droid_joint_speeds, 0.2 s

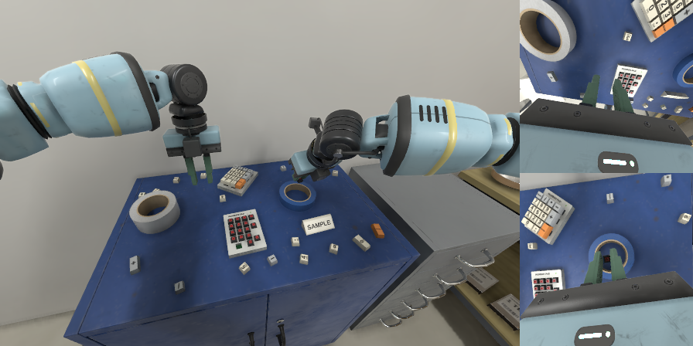R joints 131 40 -106 103 -106 61 54, 606 -167 94, 50 13 -85, 26 -97 1, 15. L joints 132 15 -102 67 114 -94 55, 567 93 139, -14 -1 -99, 9 -100 0, 25. Torso joints 417. Base. Camera 194 -9 437, 78 -8 -62, -11 -99 0

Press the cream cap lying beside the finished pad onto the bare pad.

[0.01, -0.35, 0.10, 0.60, -0.34, 0.38, 1.11, 0.89, -0.47, -0.62, -0.04, -1.17, -0.18, 0.02, -0.45, 0.77, -0.001, 0.000, 0.000, 0.00]
